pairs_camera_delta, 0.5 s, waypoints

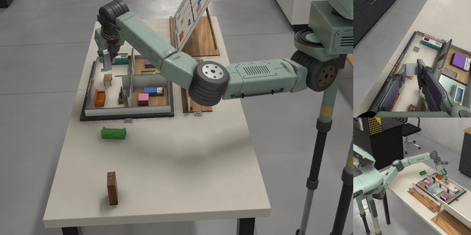R -239 -206 1589, -23 40 89, 88 -30 37, 22. Camera 838, -3 -83 -56

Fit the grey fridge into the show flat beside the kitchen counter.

position x=-31 y=-20 z=+100 rotation rx=+0.9 ry=+20.5 rz=+14.7 grip=-5
